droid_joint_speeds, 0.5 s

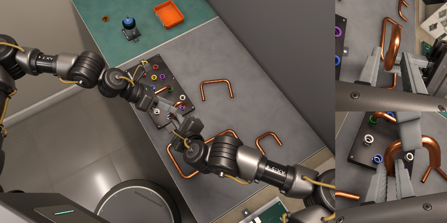R joints 89 30 -104 128 -37 -44 74, 497 -26 992, 52 56 -65, 83 -13 55, 13. L joints 81 37 -92 115 -28 -7 133, 516 8 1027, 22 -82 -53, -52 -56 65, 30. Torso joints 761. Base. Camera 271 -113 1745, 30 16 -94, 44 -90 -2

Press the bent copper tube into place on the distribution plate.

[0.00, 0.00, 0.00, 0.00, 0.00, 0.00, 0.00, 1.00, -0.01, -0.03, 0.00, -0.02, 0.00, -0.01, 0.00, 1.00, 0.000, 0.000, 0.000, 0.000]
